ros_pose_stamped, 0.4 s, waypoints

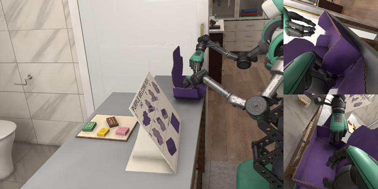R 504 -124 105, 6 3 -100, 22 98 4, 26, tips 15 27 124, 24 68 125, 6 68 125, -10 40 66, -22 39 59. L 552 65 41, 60 -12 -79, 1 99 -13, 0, tips 12 -38 123, 23 -49 125, 2 -51 124, -10 -43 56, -22 -41 51. Base. Camera 299 1531 645, 32 -87 -38, -95 -31 -8
right_pose: {position: {x: 0.5036, y: -0.1238, z: 0.1050}, orientation: {x: 0.110, y: 0.993, z: 0.019, w: 0.030}}
right_gripper: {position: 0.0256}
right_thumb: {thumb_x: 0.0154, thumb_y: 0.0270, thumb_z: 0.1238}
right_index: {index_x: 0.0238, index_y: 0.0675, index_z: 0.1252}
right_middle: {middle_x: 0.0063, middle_y: 0.0677, middle_z: 0.1251}
right_ring: {ring_x: -0.0098, ring_y: 0.0402, ring_z: 0.0658}
right_little: {little_x: -0.0217, little_y: 0.0389, little_z: 0.0594}
left_pose: {position: {x: 0.5521, y: 0.0655, z: 0.0415}, orientation: {x: -0.014, y: 0.947, z: -0.066, w: 0.314}}
left_gripper: {position: 0.0000}
left_thumb: {thumb_x: 0.0121, thumb_y: -0.0381, thumb_z: 0.1232}
left_index: {index_x: 0.0226, index_y: -0.0489, index_z: 0.1248}
left_middle: {middle_x: 0.0024, middle_y: -0.0506, middle_z: 0.1240}
left_ring: {ring_x: -0.0099, ring_y: -0.0428, ring_z: 0.0557}
left_little: {little_x: -0.0218, little_y: -0.0415, little_z: 0.0508}
base: {forward: 0.0000, left: 0.0000, turn_left: 0.000}

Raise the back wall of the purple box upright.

right_pose: {position: {x: 0.4949, y: -0.1594, z: 0.1010}, orientation: {x: 0.030, y: 0.990, z: 0.117, w: 0.070}}
right_gripper: {position: 0.0275}
right_thumb: {thumb_x: 0.0154, thumb_y: 0.0255, thumb_z: 0.1241}
right_index: {index_x: 0.0239, index_y: 0.0681, index_z: 0.1253}
right_middle: {middle_x: 0.0063, middle_y: 0.0681, middle_z: 0.1252}
right_ring: {ring_x: -0.0099, ring_y: 0.0401, ring_z: 0.0652}
right_little: {little_x: -0.0215, little_y: 0.0389, little_z: 0.0596}
left_pose: {position: {x: 0.5540, y: 0.0663, z: 0.0336}, orientation: {x: -0.015, y: 0.949, z: -0.065, w: 0.307}}
left_thumb: {thumb_x: 0.0237, thumb_y: -0.0670, thumb_z: 0.1092}
left_index: {index_x: 0.0183, index_y: -0.0314, index_z: 0.1154}
left_middle: {middle_x: 0.0049, middle_y: -0.0381, middle_z: 0.1172}
left_ring: {ring_x: -0.0100, ring_y: -0.0430, ring_z: 0.0556}
left_little: {little_x: -0.0212, little_y: -0.0407, little_z: 0.0515}
base: {forward: -0.0001, left: 0.0000, turn_left: 0.000}
